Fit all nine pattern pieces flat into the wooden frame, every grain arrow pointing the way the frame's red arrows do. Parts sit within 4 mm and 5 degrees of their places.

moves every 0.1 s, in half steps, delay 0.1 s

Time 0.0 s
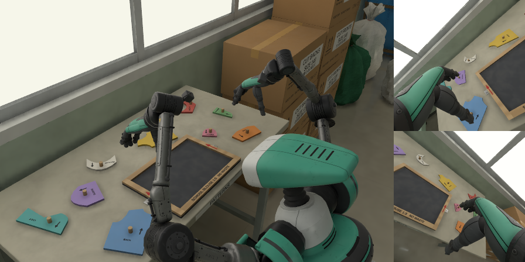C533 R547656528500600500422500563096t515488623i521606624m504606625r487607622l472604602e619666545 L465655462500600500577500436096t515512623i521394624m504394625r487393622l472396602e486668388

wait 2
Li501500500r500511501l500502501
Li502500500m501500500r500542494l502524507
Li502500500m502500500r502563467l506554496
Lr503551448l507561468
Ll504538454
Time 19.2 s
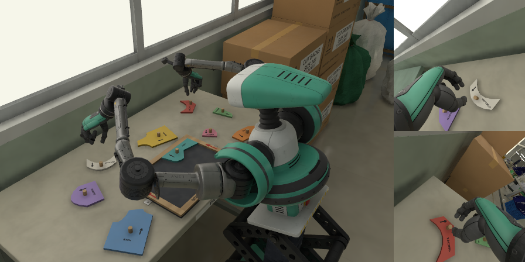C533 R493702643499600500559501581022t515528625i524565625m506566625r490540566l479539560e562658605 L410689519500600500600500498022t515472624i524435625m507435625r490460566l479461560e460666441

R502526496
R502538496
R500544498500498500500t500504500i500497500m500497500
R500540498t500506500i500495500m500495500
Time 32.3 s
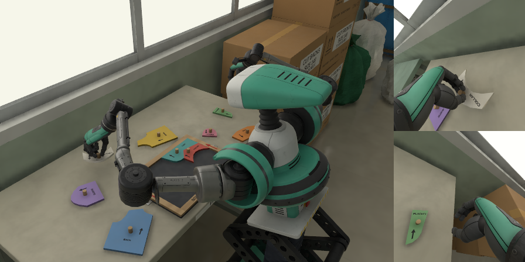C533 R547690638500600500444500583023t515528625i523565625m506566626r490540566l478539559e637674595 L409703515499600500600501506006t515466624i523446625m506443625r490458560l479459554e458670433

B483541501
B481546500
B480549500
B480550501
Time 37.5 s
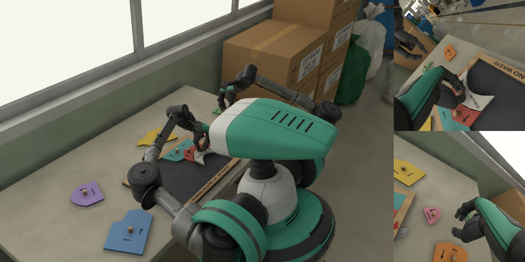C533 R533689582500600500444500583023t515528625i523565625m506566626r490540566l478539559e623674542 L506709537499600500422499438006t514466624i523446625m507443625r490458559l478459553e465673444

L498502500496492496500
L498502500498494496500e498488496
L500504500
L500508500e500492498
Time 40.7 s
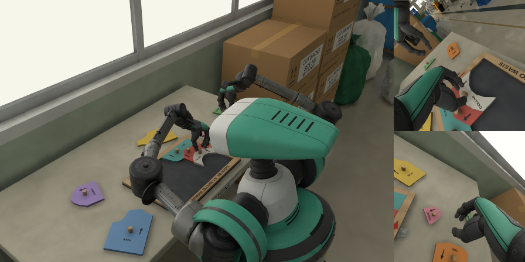C533 R533689582500600500444500583023t515528625i523565625m506566626r490540566l478539559e623674542 L504706538502600498427500431022t515472625i523435625m507435625r490460566l478460559e465667444

L433482461502462500500e444472432
L412494450500448500500e440466414
L401496441500442502500e445468404
L396496439500440502500e455468403
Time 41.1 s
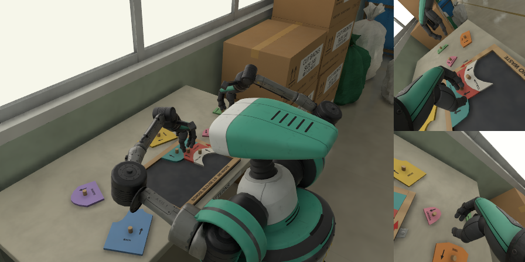C533 R533689582500600500444500583023t515528625i523565625m506566626r490540566l478539559e623674542 L486703528502600500456501410022t515472625i523435625m507435625r490460566l478461560e453661426

L396498439498440500500e467468407
L397498441498440500500
L395496442500438502500
L396498439500438502500
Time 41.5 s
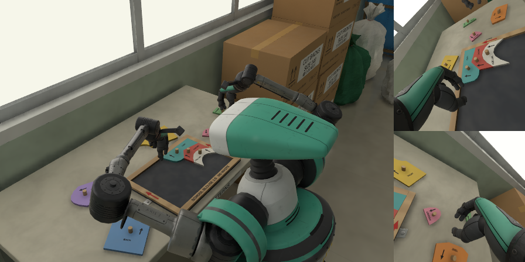C533 R533689582500600500444500583023t515528625i523565625m506566626r490540566l478539559e623674542 L464703514502600501501501400022t515472625i523435625m507435625r490460566l478461560e448655406

L396496439498440500500e495480436
L397496441498440500500e502478443
L395496442498438502500e502484449
L394500440498438502500e502492462
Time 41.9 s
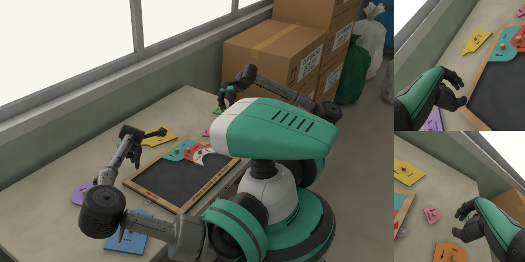C533 R533689582500600500444500583023t515528625i523565625m506566626r490540566l478539559e624674542 L444703502501600502540501408022t515472625i523435625m506435625r490460566l478461560e448651396

L395494442498438502500e502494466
L396496439498440502500e503492477
L399500441498440500500
L403496447498444500500
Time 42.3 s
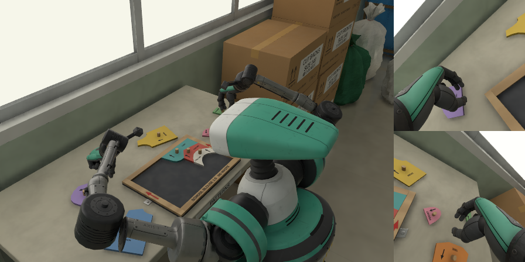C533 R533689582500600500444500583023t515528625i523565625m506566626r490540566l478539559e623674542 L418702487500600502580501440022t515472625i523435625m506435625r490460566l478461560e448650387

L416498453498450500500
L444500468498466502500
L472500483498482502500
L489500495
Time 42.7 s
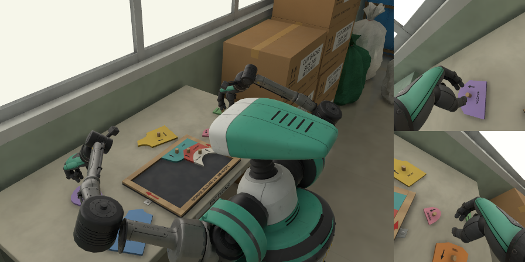C533 R533689582500600500444500583023t515528625i523565625m506566626r490540566l478539559e623674542 L406702480500600501593501463022t515472625i523435625m506435625r490460566l478461560e448651386

hold
hold
hold
L502512500
L502526500e498504502
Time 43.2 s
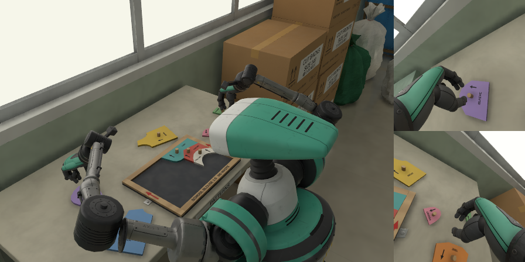C533 R533689582500600500444500583023t515528625i523565625m506566626r490540566l478539559e623674542 L405702480499600501593501464022t515472625i523435625m507435625r490460566l478461560e448651387

L500538500e499502506
L500540500t500497500i500502500m500503500e496510502
L500538500t500494500i500504500m500505500e494516503
L500530500500500500500i500504500m500506500e496510504
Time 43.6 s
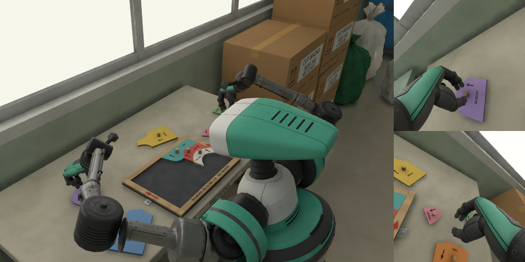C533 R533689582500600500444500583023t515528625i523565625m506566626r490540566l478539559e623674542 L405709480499600500593501464021t515471625i523435625m506435626r490460566l478461560e447652387

L502522500t500495500i500504500m500506500
L502510500t500495500i500504500m500506500
Lt500495500i500504500m500503500
Lt500500499i500505500m500500499
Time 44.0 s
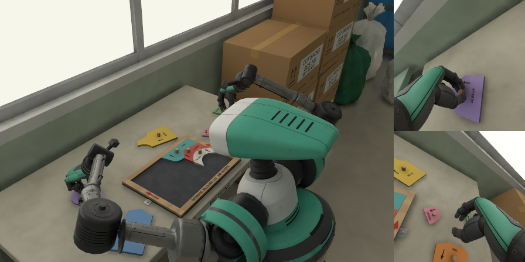C533 R533689582500600500444500583023t515528625i523565625m506566626r490540566l478539559e623674542 L405714480499600500593501464008t515465625i523441625m507442626r490460566l478461560e447654387

Li500505500
Lt500494498i500501499m500504498
Lt500490498m500506499r500500498l501499498
L500492500m500505499r500500497
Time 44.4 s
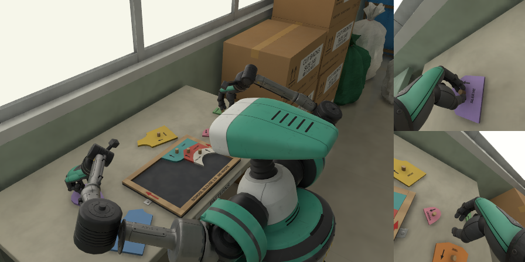C533 R533689582500600500444500583023t515528625i523565625m506566626r490540566l478539559e623674542 L405714480499600500593501464008t515466624i524444626m507442625r490460566l478461560e447654388

L500480500i499501499l501500497
L504460502500502500500t500493498i499503499r500500497l500500498
L515444506500504500500r500500497l500500498
L542448515498512500500
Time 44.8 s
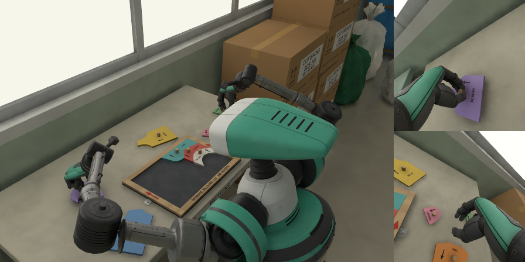C533 R533689582500600500444500583023t515528625i523565625m506566626r490540566l478539559e623674542 L405710480499600500593501464006t515464625i524442625m507442626r490460563l479461557e447653387

L570464528496520500500t500492498m499506498r500499498l500499498e509476505
L591482538496526502500t500491497m499507497r500499498l500499498e508478513
L606494542498530502500r500499498l500499498e506482521
L610498544498532502500r500499498l500499498
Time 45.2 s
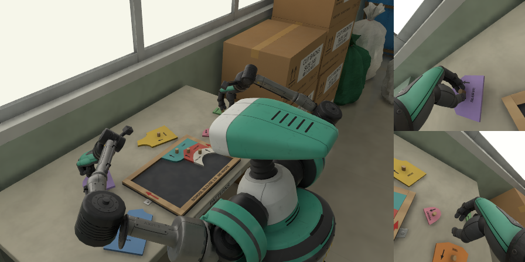C533 R533689582500600500444500583023t515528625i523565625m506566626r490540566l478539559e623674542 L419702485498600499587501451006t515464625i523443625m506442626r490459560l479460554e449648389

L610498544498532500500r499499498l500499498
L610498544498530500500
L610500544498530502500e511482543
L610500544498532502500e513482547
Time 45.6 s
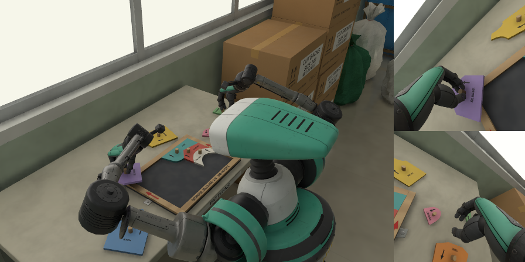C533 R533689582500600500444500583023t515528625i523565625m506566626r490540566l478539559e623674542 L446702497496600497572501430006t515464624i524443625m506443626r490458557l478458552e450645398

L609498542498532502500e514488551
L609500542498532502500e516488553
L610498544498532502500e521488560
L610498544498532502500e525488562
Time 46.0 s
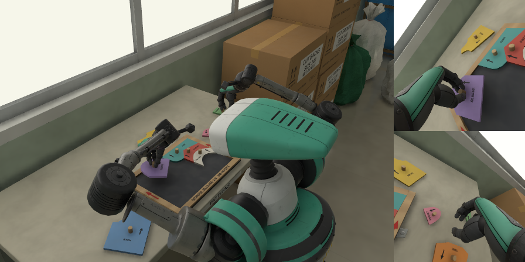C533 R533689582500600500444500583023t515528625i523565625m506566626r490540566l478539559e623674542 L466702505493600497555501417006t515464624i524443625m506443626r490458557l478458552e453642407

L609500542500532502500r500499499
L610498544500532504500
L610498544500532504500
L609500542500530502500e542496564
